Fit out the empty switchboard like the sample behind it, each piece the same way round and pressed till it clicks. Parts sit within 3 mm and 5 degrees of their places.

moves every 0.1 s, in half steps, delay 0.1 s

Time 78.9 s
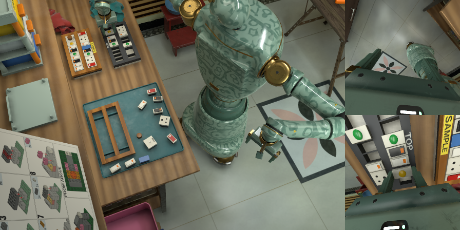C563 R415851561500600499407500464048e478765581 L595811368500600500428500570110e666765378

hold
hold
hold
R500510498
R500522498
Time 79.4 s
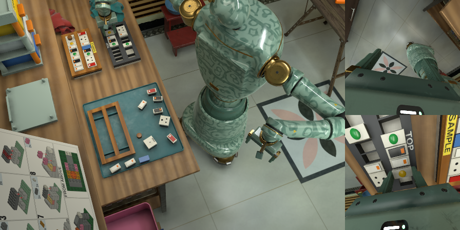C563 R415852562500600500407500464048e478766581 L595811368500600500428500570110e666765378

R500528498
R500528498
R500526498
R500526498
R500510498
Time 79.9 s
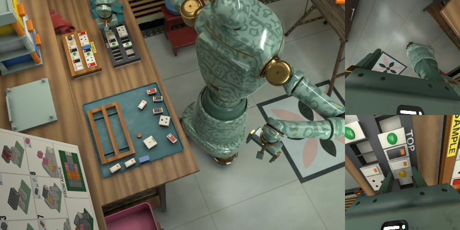C563 R415856562499600500406499465048e476767580 L596811368500600500428500570110e666765378

R500498498e506506506
R500496498
hold
hold
hold
